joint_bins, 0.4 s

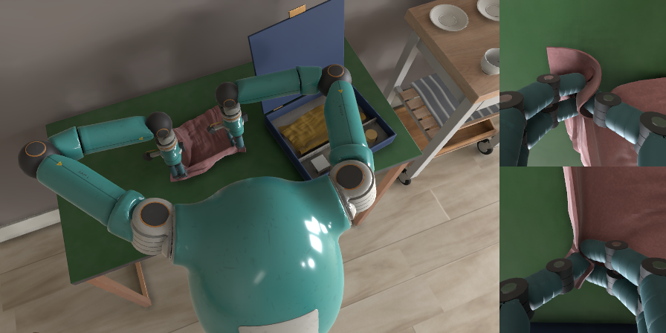R joints 105 38 -76 105 94 -89 76, 398 -6 55, -12 -4 -99, 96 23 -13, 0, tips 0 -3 142, 12 6 144, -12 8 144. L joints 101 78 -84 133 -85 74 78, 345 193 48, -12 -5 -99, 99 4 -13, 0, tips 0 5 142, 12 -6 143, -12 -8 144. Torso joints 414. Base. Camera -230 57 1151, 44 -7 -90, -20 -98 -2

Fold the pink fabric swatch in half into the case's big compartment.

123 123 124 118 126 129 122 0 128 128 128 128 128 128 128 128 128 120 125 125 121 124 124 123 0 128 128 128 128 128 128 128 128 128 128 128 128 128
